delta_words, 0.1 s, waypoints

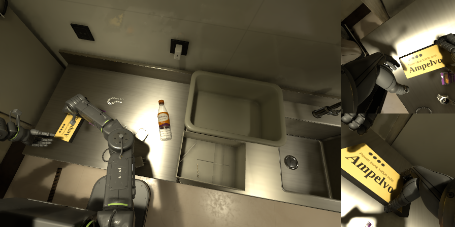R -473 839 325, 1 100 -1, -96 1 28, 79, tips 13 -7 104, 18 87 105, 3 84 105, -10 84 102, -23 83 88. L -527 775 191, 81 58 4, 58 -82 3, 55, tips 13 -6 105, 18 -73 105, 3 -74 105, -10 -75 102, -24 -76 91. Base. Camera 1666, 4 92 38, 100 -5 0

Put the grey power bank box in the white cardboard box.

R right 0 close 16t500519503i500491503m500493500r500495501l500498501 L left 1 open 1t500500500m500500500r500500500l500500501 B500500500
